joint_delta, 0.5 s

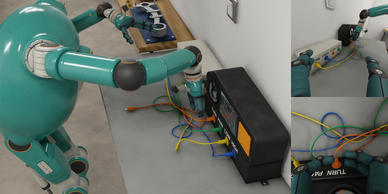R joints 103 68 -87 94 92 -72 -44, 561 -248 70, 13 0 -99, -4 100 0, 21, tips 0 -20 129, 12 19 130, -12 19 131. L joints 6 45 18 141 -97 48 -113, 411 195 177, 64 -74 -22, -76 -65 -2, 126, tips 0 75 145, 12 -74 147, -12 -74 147. Torso joints 436. Base. Camera 249 -1658 1097, 7 83 -55, 99 -11 -4

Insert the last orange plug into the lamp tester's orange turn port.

R516506502584457477809502t500500501i500501500m500502500 L500500500500499500501500 B500500500
